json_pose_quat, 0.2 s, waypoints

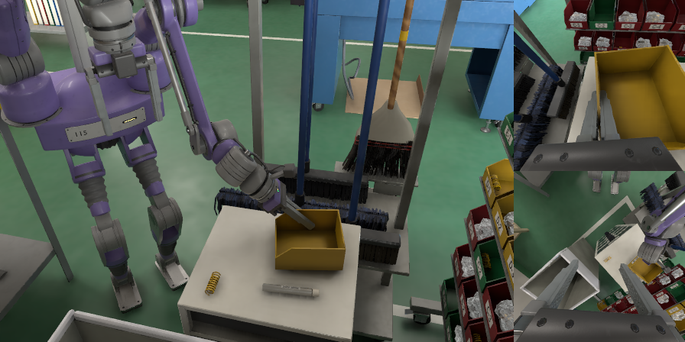R 524 -28 375, 0 0 -100, 0 100 0, 80. L 619 308 30, 38 59 -71, 84 -54 0, 3. Camera 1203 -167 751, -69 40 -60, 51 86 -2
{"right": {"position": [0.524, -0.028, 0.375], "rotation": [0.000, 0.000, -1.000, 0.000], "gripper": 0.080}, "left": {"position": [0.619, 0.308, 0.030], "rotation": [0.182, -0.812, -0.442, -0.335], "gripper": 0.003}}

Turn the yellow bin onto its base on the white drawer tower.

{"right": {"position": [0.524, -0.028, 0.376]}, "left": {"position": [0.619, 0.308, 0.028], "rotation": [0.181, -0.812, -0.442, -0.335], "gripper": 0.000}}
